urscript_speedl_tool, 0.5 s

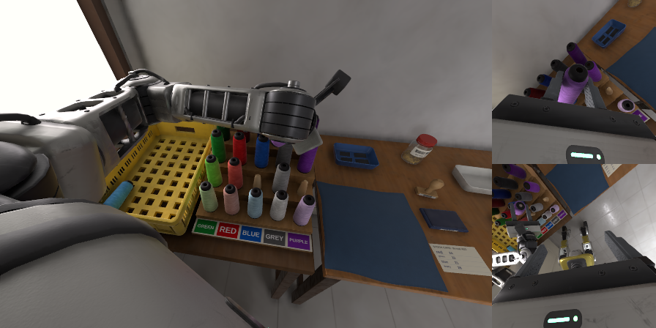R 260 14 175, 0 100 0, 83 0 -56, 110. L 129 268 364, 36 59 72, 44 57 -69, 40. Base. Head 34 48. Camera 585, 0 74 67, 100 0 0

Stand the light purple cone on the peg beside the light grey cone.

speedl(in_tool([0.000, 0.000, 0.000, 0.00, 0.00, 0.00]), a=5) # right
rq_move(0) # right
speedl(in_tool([0.001, 0.129, 0.068, 0.07, 0.34, -1.33]), a=5) # left
rq_move(182) # left
set_base([0.000, 0.000, 0.000])
set_head([0.00, 0.00])
